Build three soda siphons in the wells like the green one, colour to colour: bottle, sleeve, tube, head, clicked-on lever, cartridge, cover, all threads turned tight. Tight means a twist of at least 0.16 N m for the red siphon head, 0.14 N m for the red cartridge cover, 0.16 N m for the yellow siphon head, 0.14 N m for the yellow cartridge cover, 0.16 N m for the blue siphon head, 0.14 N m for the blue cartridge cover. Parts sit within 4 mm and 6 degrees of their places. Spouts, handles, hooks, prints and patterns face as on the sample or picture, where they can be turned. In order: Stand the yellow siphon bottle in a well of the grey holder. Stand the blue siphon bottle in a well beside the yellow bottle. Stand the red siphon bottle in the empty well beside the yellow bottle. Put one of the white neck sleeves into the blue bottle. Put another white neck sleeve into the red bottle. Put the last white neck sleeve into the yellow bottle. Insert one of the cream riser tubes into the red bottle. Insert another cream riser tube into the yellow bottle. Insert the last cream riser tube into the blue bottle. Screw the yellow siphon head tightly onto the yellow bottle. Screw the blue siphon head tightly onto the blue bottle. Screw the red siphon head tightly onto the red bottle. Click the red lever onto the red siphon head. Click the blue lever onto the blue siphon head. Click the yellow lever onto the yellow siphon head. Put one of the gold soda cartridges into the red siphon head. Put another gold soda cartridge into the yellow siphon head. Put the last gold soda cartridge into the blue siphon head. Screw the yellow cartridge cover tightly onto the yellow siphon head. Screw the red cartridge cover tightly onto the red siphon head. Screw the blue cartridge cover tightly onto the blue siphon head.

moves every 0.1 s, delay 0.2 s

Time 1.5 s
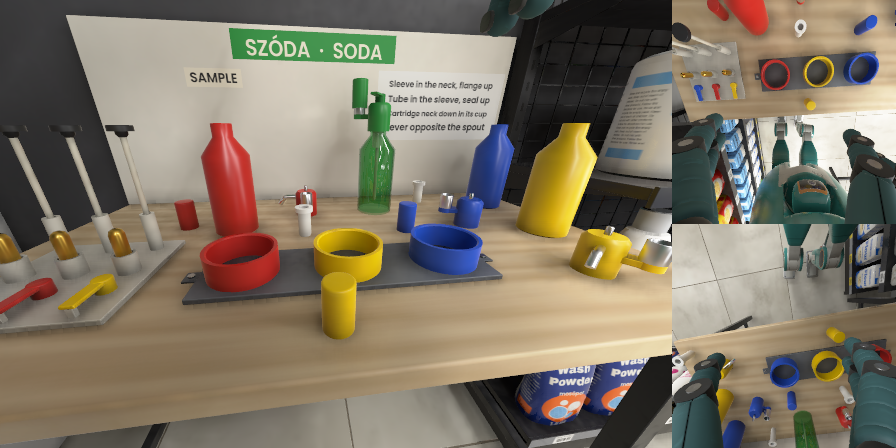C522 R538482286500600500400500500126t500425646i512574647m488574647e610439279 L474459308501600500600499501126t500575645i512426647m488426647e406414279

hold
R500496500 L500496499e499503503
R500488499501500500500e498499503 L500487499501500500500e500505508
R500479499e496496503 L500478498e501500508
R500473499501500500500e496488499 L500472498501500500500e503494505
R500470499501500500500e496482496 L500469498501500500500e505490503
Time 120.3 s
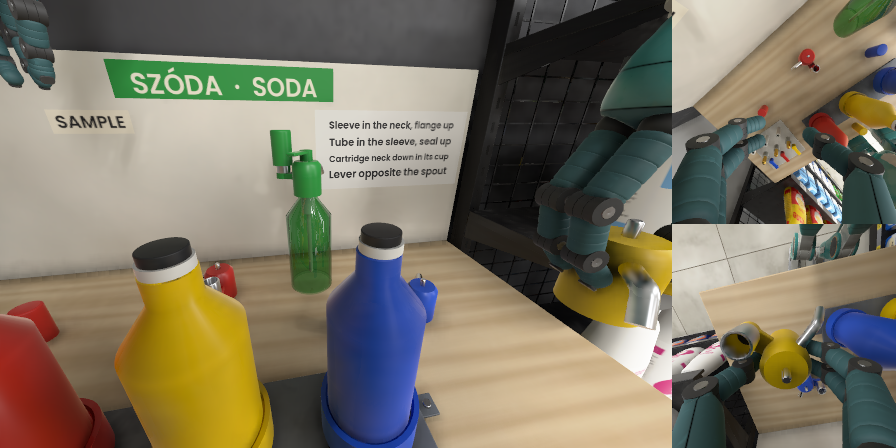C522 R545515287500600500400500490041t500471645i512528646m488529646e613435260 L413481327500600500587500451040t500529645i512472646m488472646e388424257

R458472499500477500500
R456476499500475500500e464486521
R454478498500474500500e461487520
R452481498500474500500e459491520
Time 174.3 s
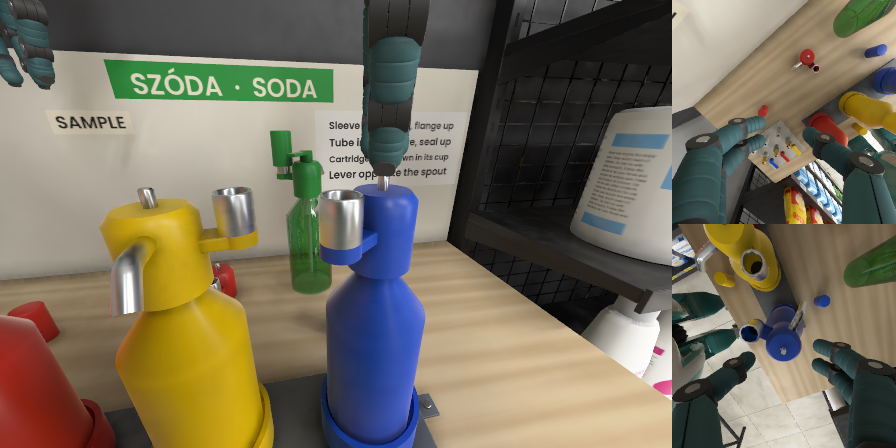C522 R506499291500600500498500600062t500460646i512540647m488539646e580450285 L413481327500600500587500451040t500529645i512472646m488472646e389424257

R500500500501447500500
R500501500500446500500e500505501
R500500500500446500500
R500500500501446500500
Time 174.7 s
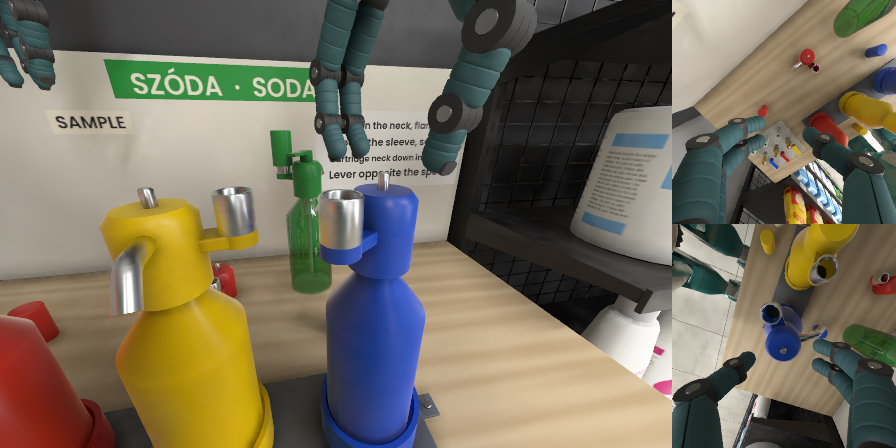C522 R506499291500600500428500569062t500460646i512539647m488539646e580453286 L413481327500600500587500451040t500529645i512472646m488472646e389424257

R500501500501446501500
R500500500500446500500e501495499
R500500500500446500500e501491499
R500499500500447500500
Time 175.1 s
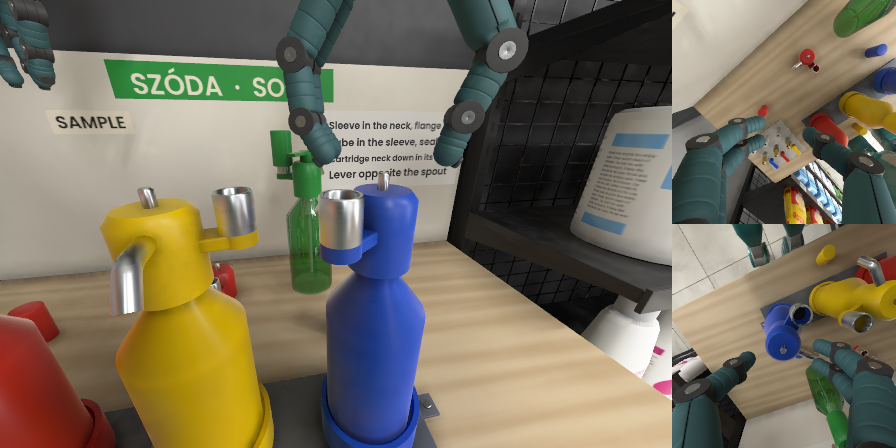C522 R506499291500600500400500497062t500460646i512539647m488539646e579455286 L413481327500600500587500451040t500529645i512472646m488472646e389424257

R500501500500447500500
R500500501501446500500e499505501
R500500500501446500500e501494498
R500500499500446500500e502493498
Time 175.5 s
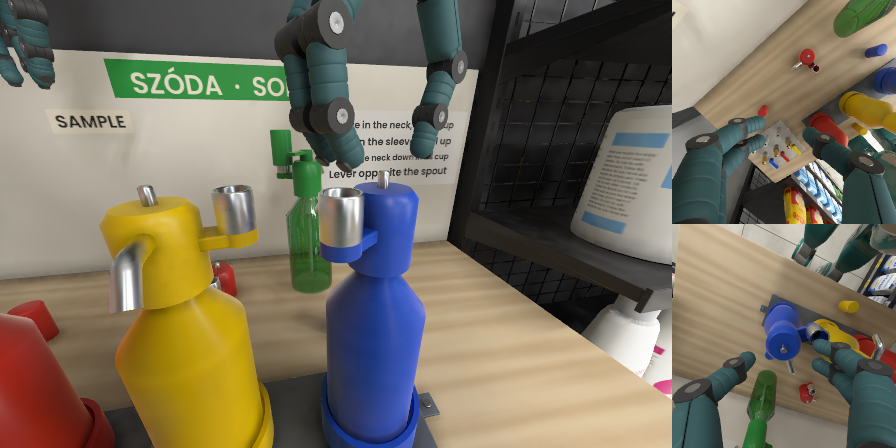C522 R506499291500600500439500420062t500460646i512539647m488539646e579455286 L413481327500600500587500451040t500529645i512472646m488472646e388424257

R500500500500446501500
R500502501500446500500
R500500501501447500500e499505501
R500499500501447500500e501493499
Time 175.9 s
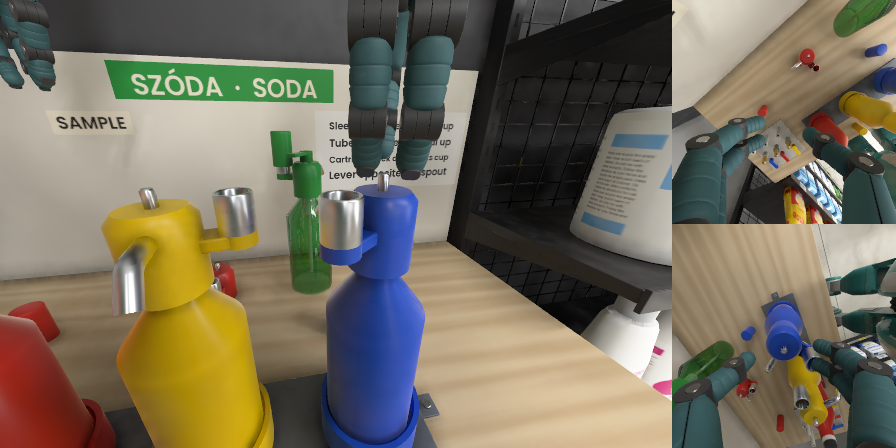C522 R506499291500600500505500400062t500460646i512539647m488539646e579455286 L413481327500600500587500451040t500529645i512472646m488472646e389424257

R500500499500446500500e502492498
R500500499500446500500
R500500500500448501500
R500501501500451501500
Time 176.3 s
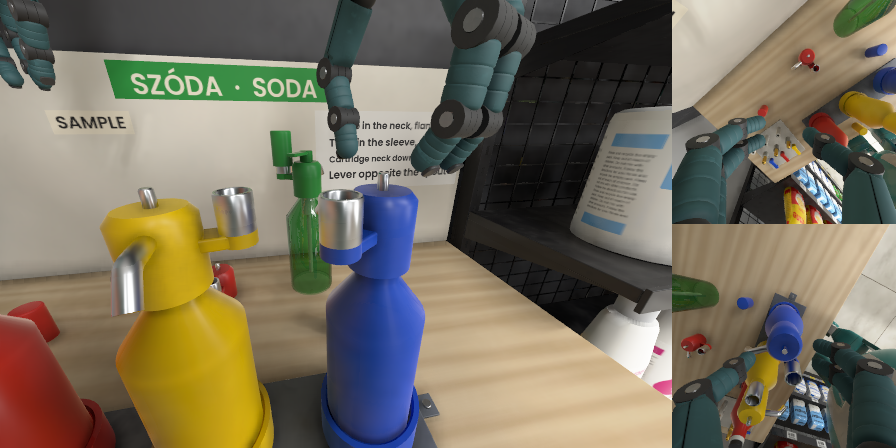C522 R506499291500600500574500433062t500460646i512539647m488539646e579454286 L413481327500600500587500451040t500529645i512472646m488472646e389424257

R500500500501467500500e500502501
R500500500501484500500
R500500500500494500500
R500500500
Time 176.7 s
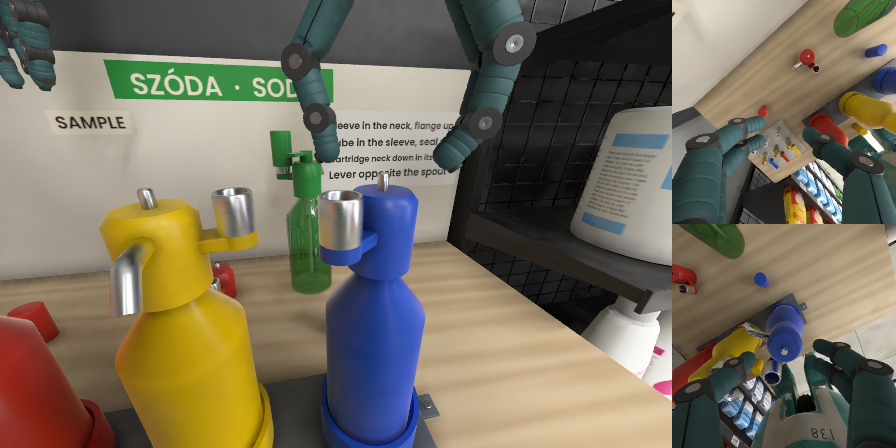C522 R506499291500600500597500477062t500460646i512539647m488539646e579456286 L413481327500600500587500451040t500529645i512472646m488472646e389424257

hold
hold
R500507500
R500515500500499500500
R500522500
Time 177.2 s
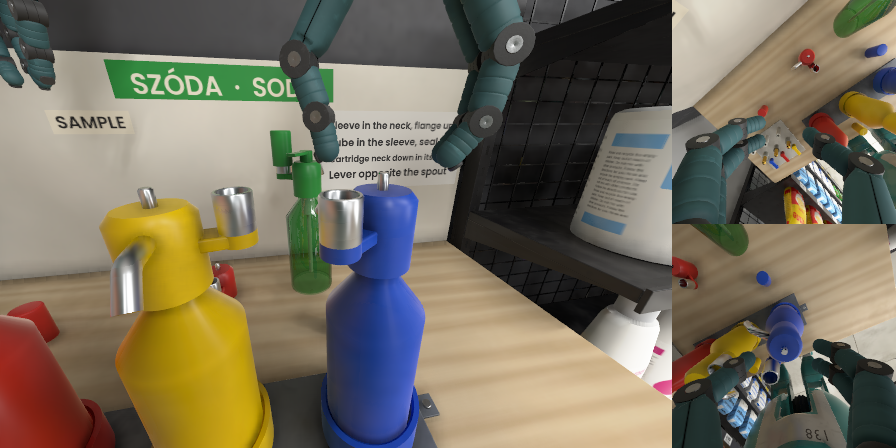C522 R506500291500600500598500479062t500460646i512539647m488539646e579457286 L413481327500600500587500451040t500529645i512472646m488472646e389424257

R500524500t500504500i500496500m500496501
R500521500t500512500i500488500m500488501
R500515500t500512500i500488500
R500508500t500505499i500496499m500496499
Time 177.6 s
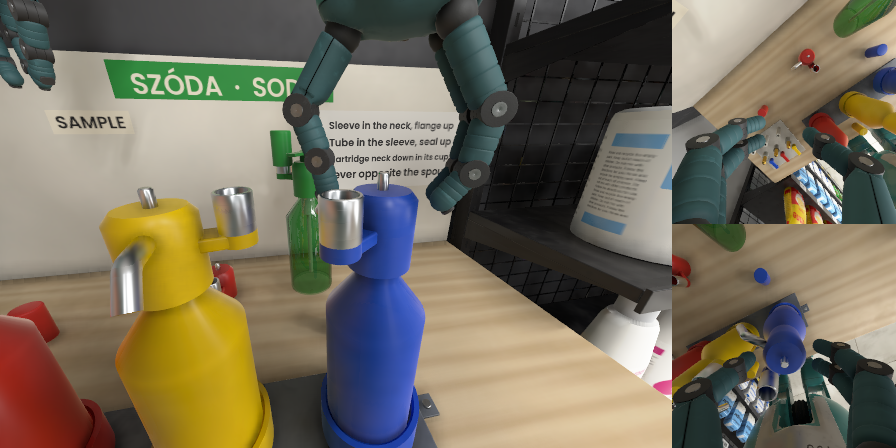C522 R506509291500600500598500480059t500462646i512538647m488537647e580462287 L413481327500600500587500451040t500529645i512472646m488472646e389424257

R500503500t500515496i500489497m500489497
Rt500527490i500480494m500479494
Rt500532487i500476492m500474492
Rm500475492
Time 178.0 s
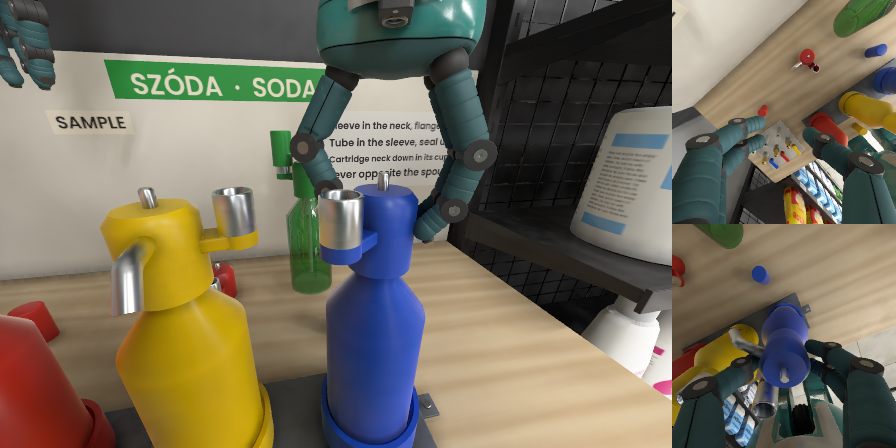C522 R506512291500600500598500480042t500470645i512529646m488530646e580463287 L413481327500600500587500451040t500529645i512472646m488472646e389424257

R500501500500503500500i500476493m500475492
R500502500500519500500t500530488i500477493
R500503500500536500500
R500504500500548500500e501497500
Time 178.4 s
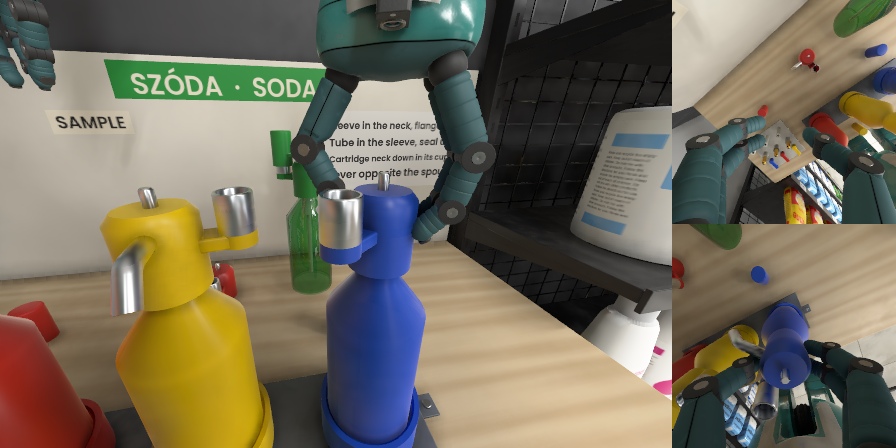C522 R506512291500600500593500462040t500471645i512529646m488529646e580463287 L413481327500600500587500451040t500529645i512472646m488472646e389424257

R500504500499554500500e501496500
R500503500499555500500t500529489m500476493
R500503500499556500500
R500504500500556500500
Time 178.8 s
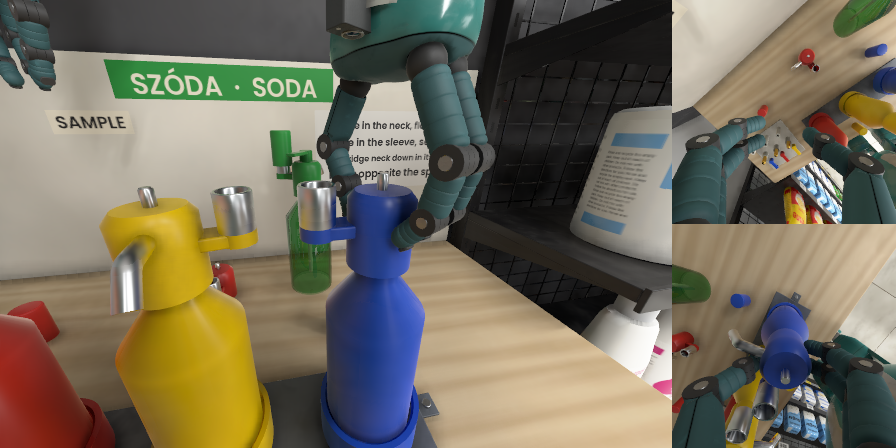C522 R506512292500600500549500413040t500471644i512529646m488529646e580462287 L413481327500600500587500451040t500529645i512472646m488472646e388424257

R500504500500556500500
R500504500499556500500
R500504500499556500500
R500504500499556500500
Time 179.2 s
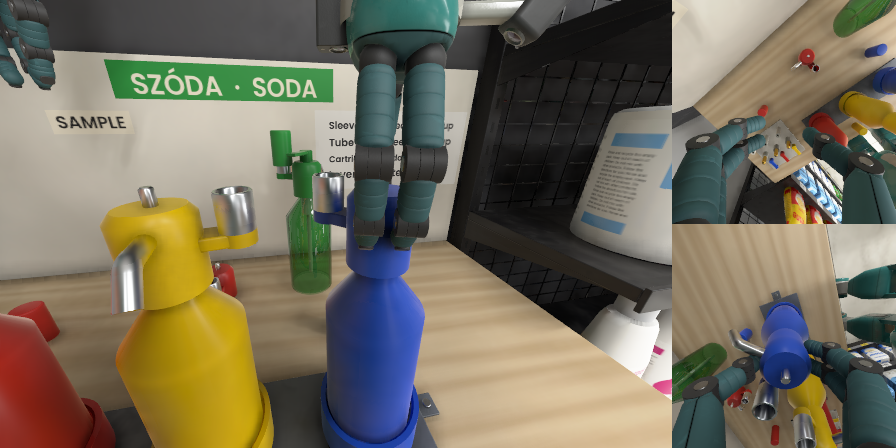C522 R506512292500600500470500405040t500471644i512529646m488529646e581461287 L413481327500600500587500451040t500529645i512472646m488472646e388424257

R500504500499555500500e500495499
R500504501499556500500
R500504501499556500500
R500504501499556500500
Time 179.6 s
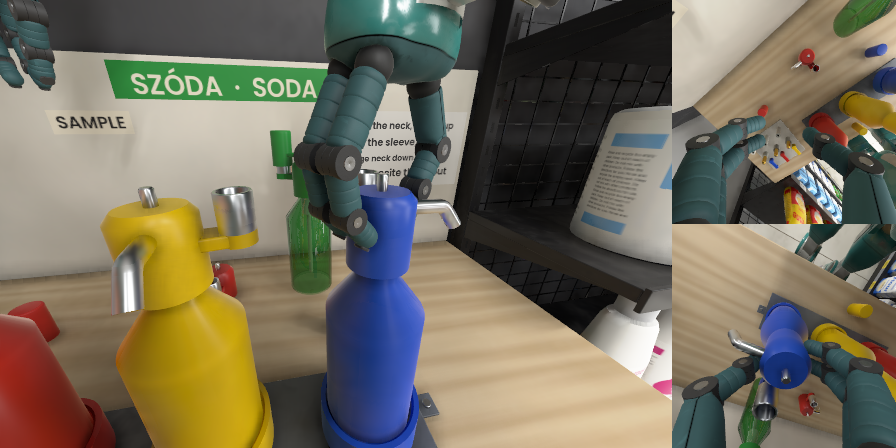C522 R506512291500600501410500456040t500471644i512529646m488529646e581459286 L413481327500600500587500451040t500529645i512472646m488472646e389424257

R500504501499556500500
R500504500499555500500
R500504500499556500500
R500504501499556500500e500495500
